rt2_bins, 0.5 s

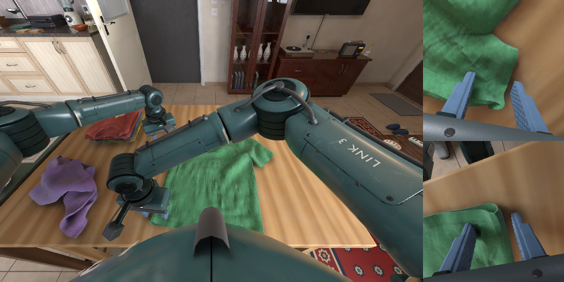R 279 160 820, 1 0 -100, 10 99 0, 46. L 559 191 824, 1 -1 -100, -44 90 -1, 46. Base. Head 0 45. Camera 111 0 1282, 71 0 -71, 0 -100 0

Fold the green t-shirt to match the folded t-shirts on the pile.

0 127 128 125 128 128 128 149 127 127 124 128 128 128 148 128 128 128 128 128
